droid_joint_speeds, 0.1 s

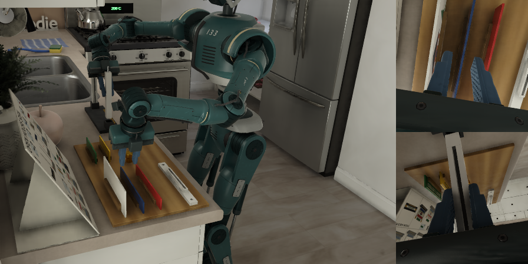R joints 83 46 -86 101 -70 58 137, 470 -74 151, 1 64 -77, -100 1 -1, 20. L joints 62 45 -32 54 -108 107 -91, 546 411 122, -1 -35 -94, -100 2 1, 26. Torso joints 477. Base. Camera 880 1464 696, -42 -81 -40, -90 44 6

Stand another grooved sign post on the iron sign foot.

[0.00, -0.02, 0.00, 0.00, -0.01, 0.00, 0.01, 1.00, 0.00, 0.00, 0.00, -0.01, 0.00, 0.00, -0.01, 0.77, 0.000, 0.000, 0.000, 0.00]
